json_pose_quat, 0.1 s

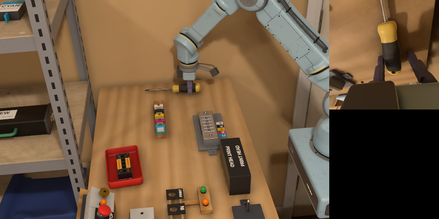R 484 -324 879, 0 0 -100, -15 -99 0, 46. Base. Camera 592 1047 1755, -1 -82 -57, -100 5 -7
{"arm": {"position": [0.484, -0.324, 0.879], "rotation": [0.001, 0.997, -0.074, -0.001], "gripper": 0.046}, "base": [0.000, 0.000, 0.000]}

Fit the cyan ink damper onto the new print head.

{"arm": {"position": [0.484, -0.323, 0.897]}}
